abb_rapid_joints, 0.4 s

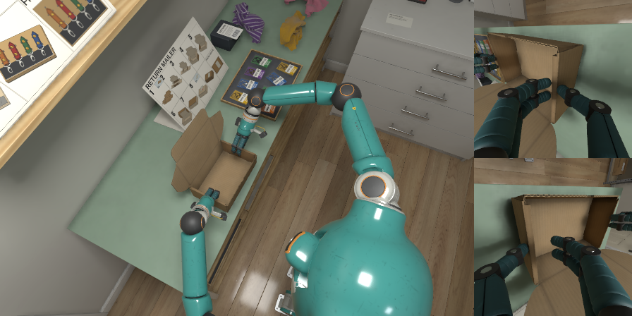R joints 71 79 -71 84 129 -63 -79, 505 -298 954, 10 58 -81, 0 81 58, 35, tips 0 -47 145, 12 5 146, -12 5 146. L joints 68 26 -45 88 72 -72 -27, 505 -80 953, 13 -59 -80, 2 81 -59, 8, tips 0 15 145, 12 -11 144, -12 -10 145. Torso joints 485. Base. Camera 218 178 2032, 23 -37 -90, -90 -43 -5
T_ROB_R: MoveAbsJ [71.3,78.9,-70.9,84.5,128.9,-62.7,-78.8], vmax, fine, tool0;
T_ROB_R: g_MoveTo 34.8;
T_ROB_R: Set_thumb [0.0,-47.1,145.3];
T_ROB_R: Set_index [11.5,4.6,145.9];
T_ROB_R: Set_middle [-11.5,4.9,146.0];
T_ROB_L: MoveAbsJ [67.9,26.1,-45.0,87.5,72.3,-72.5,-27.2], vmax, fine, tool0;
T_ROB_L: g_MoveTo 8.4;
T_ROB_L: Set_thumb [0.0,14.9,144.6];
T_ROB_L: Set_index [11.5,-10.8,144.5];
T_ROB_L: Set_middle [-11.5,-10.3,144.6];
Set_torso [484.5];
Set_base [0.0,0.0,0.0];

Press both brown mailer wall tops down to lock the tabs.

T_ROB_R: MoveAbsJ [70.2,78.0,-70.9,84.1,129.1,-62.1,-79.7], vmax, fine, tool0;
T_ROB_R: g_MoveTo 17.6;
T_ROB_R: Set_thumb [0.0,-36.3,145.0];
T_ROB_R: Set_index [11.5,4.6,145.0];
T_ROB_R: Set_middle [-11.5,5.0,145.1];
T_ROB_L: MoveAbsJ [67.2,25.5,-45.5,86.8,72.0,-71.5,-28.0], vmax, fine, tool0;
T_ROB_L: g_MoveTo 0.1;
T_ROB_L: Set_thumb [0.0,11.4,143.8];
T_ROB_L: Set_index [11.5,-12.0,144.9];
T_ROB_L: Set_middle [-11.5,-11.8,145.0];
Set_base [0.0,-0.1,0.0];
